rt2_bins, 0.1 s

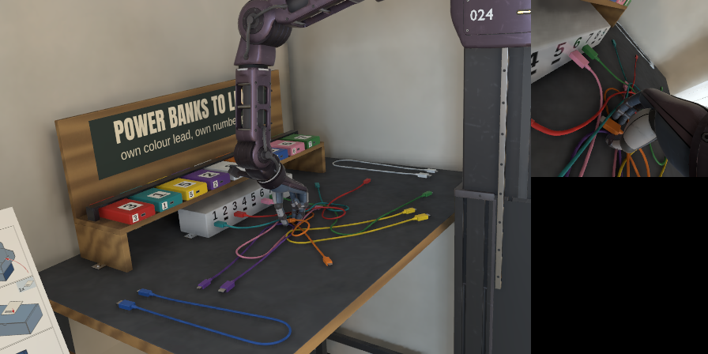R 65 -464 856, 1 7 -100, -99 15 0, 24, tips 12 21 105, 20 58 106, 5 58 105, -8 34 55, -18 33 50. Base. Camera 1058 238 1322, -76 -58 -29, -59 81 -9

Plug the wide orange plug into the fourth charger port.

0 128 128 128 128 128 128 185 128 130 128 128 125 128 128 128 128 128 128 128 128 128 128 128 128 128
